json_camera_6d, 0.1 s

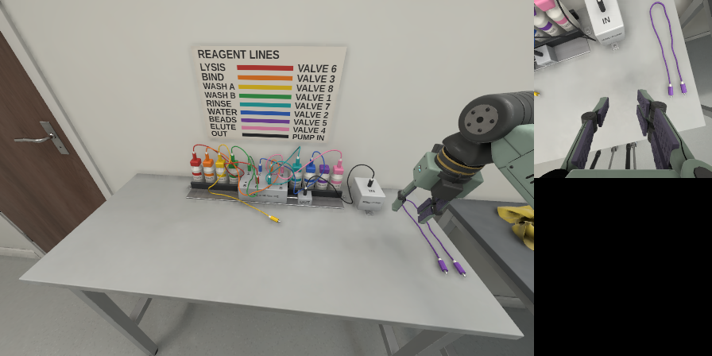R 344 72 475, 1 65 76, 92 29 -26, 45. Base. Head 6 36. Camera 1365, 0 -81 -58
{"arm": {"position": [0.344, 0.072, 0.475], "rotation": [0.391, -0.700, 0.598, 0.921, 0.289, -0.262], "gripper": 0.045}, "base": [0.000, 0.000, 0.000], "head": [0.100, 0.621]}

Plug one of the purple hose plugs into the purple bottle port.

{"arm": {"position": [0.401, 0.101, 0.480], "rotation": [0.425, -0.622, 0.658, 0.905, 0.288, -0.312], "gripper": 0.045}, "base": [0.000, 0.000, 0.000], "head": [0.099, 0.623]}
